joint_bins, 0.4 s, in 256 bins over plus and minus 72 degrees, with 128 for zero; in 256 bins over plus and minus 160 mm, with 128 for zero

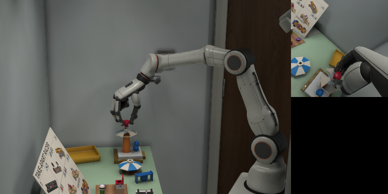R joints 11 18 86 17 65 -82, 699 -2 939, 1 0 -100, 78 63 1, 21, tips 21 44 176, 34 87 178, 9 85 178, -14 60 80, -31 60 73. Torso joints 345. Camera -198 1708 1581, 41 -87 -26, -90 -43 1

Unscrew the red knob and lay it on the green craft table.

128 129 126 127 132 124 11 128 125 129 128 129 129 127 130 129 128 128 128 128 128 128 128
